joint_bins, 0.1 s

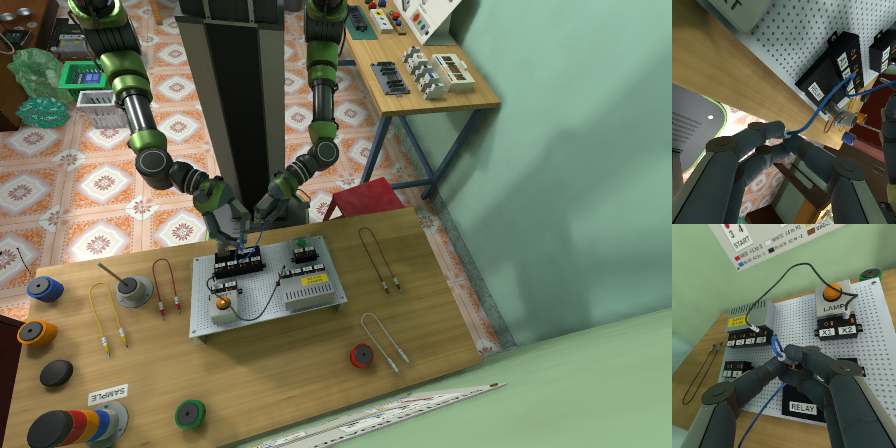R joints -21 -28 105 89 -50 22, 390 15 138, 75 49 -45, 39 -87 -30, 0, tips 0 -7 144, 12 8 146, -12 0 143. L joints -1 -39 104 102 -51 67, 290 56 66, 39 -56 -73, 50 -54 68, 0, tips 0 8 145, 12 -8 146, -12 0 143. Torso joints 715. Base. Camera 733 119 801, -49 16 -86, 9 99 13

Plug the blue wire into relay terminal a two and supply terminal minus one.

128 128 128 128 128 128 1 128 128 128 128 128 128 128 128 128 128 128 128 128 126 125 0 128 128 128 128 128 128 128 128 128 128 128 128 128
